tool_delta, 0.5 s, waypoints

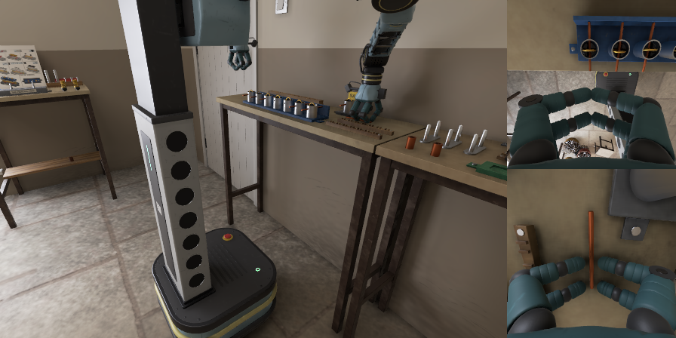R 382 250 890, 0 100 0, 77 0 64, 14, tips 19 -15 109, 19 15 109, -19 15 109, -19 -15 109. L -60 103 1202, 0 100 0, 57 0 -82, 0, tips 19 6 109, 19 -7 109, -19 -7 108, -19 6 108. Base. Camera 1063, -1 43 90, 100 1 0

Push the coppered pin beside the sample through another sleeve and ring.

R500500500500500500486t500510500i500490500m500490500r500508500 L500500500t500499499i500501498m500501499r500498499 B500500500
